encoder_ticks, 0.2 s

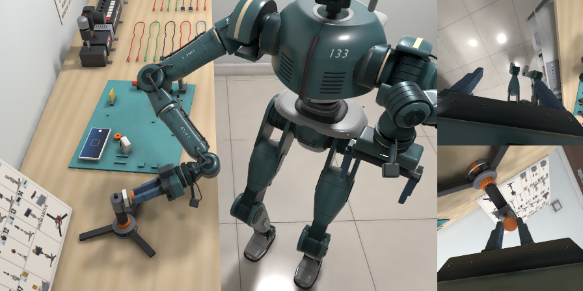R joints 61 39 -99 102 -12 -103 135, 538 -279 139, 77 -60 -20, 63 70 34, 29. L joints 129 57 -107 112 -65 98 -127, 387 253 372, 0 0 -100, 0 -100 0, 110. Torso joints 396. Base. Camera 1003 269 1025, -59 -37 -71, -53 85 0
2739,2493,922,3212,1912,877,3579,29,3519,2701,830,3324,1311,3159,608,110,396,0,0,2048

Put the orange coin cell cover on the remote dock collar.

2740,2501,922,3211,1911,891,3579,0,3519,2701,830,3324,1311,3159,608,110,396,0,0,2048
